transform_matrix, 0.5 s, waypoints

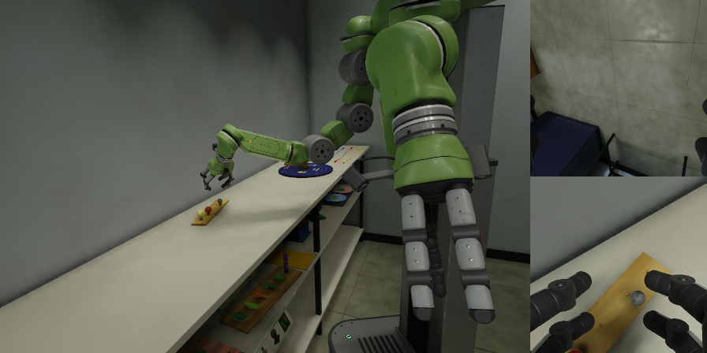R 622 -270 113, 34 -58 -74, -88 -47 -4, 41, tips 19 -28 147, 18 28 146, -18 28 146, -18 -29 147. L 293 675 246, 4 49 -87, -54 -72 -44, 126, tips 18 74 147, 18 -74 147, -18 -74 147, -18 74 147. Base. Camera 470 925 437, -3 -97 -25, -100 5 -7
right matrix: 0.326 -0.882 0.340 0.622 -0.667 -0.470 -0.578 -0.270 0.669 -0.038 -0.742 0.113; gripper: 0.041; thumb: 0.019 -0.028 0.147; index: 0.018 0.028 0.146; middle: -0.018 0.028 0.146; ring: -0.018 -0.029 0.147
left matrix: 0.841 -0.539 0.039 0.293 -0.485 -0.721 0.495 0.675 -0.238 -0.435 -0.868 0.246; gripper: 0.126; thumb: 0.018 0.074 0.147; index: 0.018 -0.074 0.147; middle: -0.018 -0.074 0.147; ring: -0.018 0.074 0.147
base: 0.000 0.000 0.000

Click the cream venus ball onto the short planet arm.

right matrix: 0.389 -0.841 0.375 0.670 -0.606 -0.540 -0.583 -0.165 0.694 0.000 -0.720 0.101; ring: -0.018 -0.029 0.146
left matrix: 0.841 -0.540 0.039 0.293 -0.485 -0.721 0.495 0.675 -0.239 -0.435 -0.868 0.246
